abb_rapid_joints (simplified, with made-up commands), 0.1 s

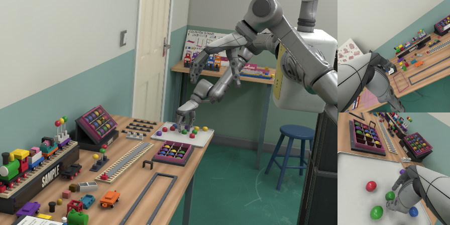R joints 36 82 -89 102 35 -1 33, 498 -441 27, 0 1 -100, 78 63 1, 19, tips 15 26 134, 16 75 135, 7 47 80, -11 44 71. L joints -28 77 70 133 96 -96 26, 350 540 506, 0 0 -100, -100 0 0, 104, tips 9 10 133, 25 -112 135, 6 -113 135, -11 -113 131. Torso joints 834. Base. Camera 324 1904 802, 11 -95 -28, -99 -13 8
T_ROB_R: MoveAbsJ [36.1,81.7,-89.3,102.3,35.0,-1.0,33.3], v10, fine, tool0;
T_ROB_R: g_MoveTo 18.6;
T_ROB_R: Set_thumb [14.5,26.3,134.4];
T_ROB_R: Set_index [16.0,75.4,135.5];
T_ROB_R: Set_middle [7.1,46.7,79.7];
T_ROB_R: Set_ring [-10.7,43.5,71.1];
T_ROB_L: MoveAbsJ [-27.5,76.7,70.4,132.8,95.5,-95.8,26.1], v10, fine, tool0;
T_ROB_L: g_MoveTo 103.7;
T_ROB_L: Set_thumb [8.8,9.9,133.1];
T_ROB_L: Set_index [24.9,-112.5,134.8];
T_ROB_L: Set_middle [6.5,-112.6,135.3];
T_ROB_L: Set_ring [-11.4,-113.3,131.3];
Set_torso [834.4];
Set_base [0.0,0.0,0.0];

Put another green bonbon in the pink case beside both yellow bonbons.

T_ROB_R: MoveAbsJ [36.0,81.8,-89.1,102.4,34.9,-1.2,33.3], v10, fine, tool0;
T_ROB_R: g_MoveTo 16.0;
T_ROB_R: Set_thumb [14.5,29.3,134.4];
T_ROB_R: Set_index [16.0,73.4,135.5];
T_ROB_R: Set_middle [7.1,46.9,79.1];
T_ROB_R: Set_ring [-10.7,43.5,70.8];
Set_base [0.0,0.1,0.0];
